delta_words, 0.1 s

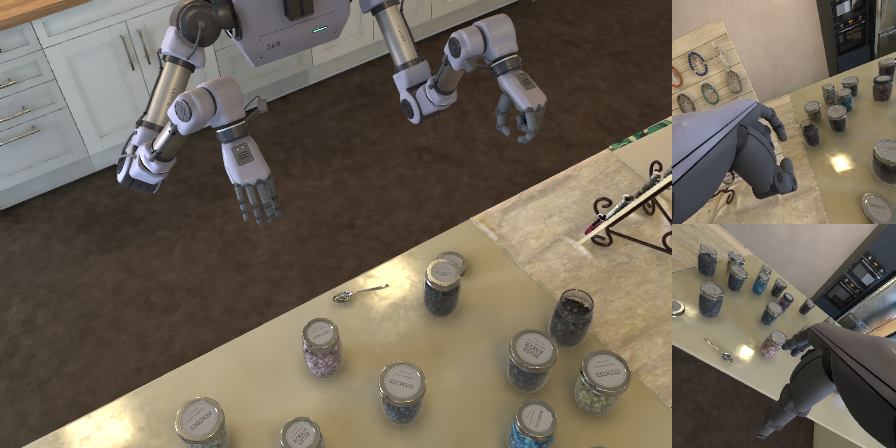R -218 1036 1008, 0 100 0, 46 0 -89, 96, tips 15 -12 123, 26 105 124, 5 106 125, -16 106 122, -40 102 103. L 315 1001 1109, -8 94 -32, -63 20 75, 14, tips 16 -27 108, 23 -67 109, 5 -44 74, -11 -40 66, -27 -37 60. Base. Camera 1335, -5 75 66, 100 6 0

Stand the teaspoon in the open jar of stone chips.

R right 0 L right 0 open 1t500500500i500500500m500500499r500500501l500500500 B497440491
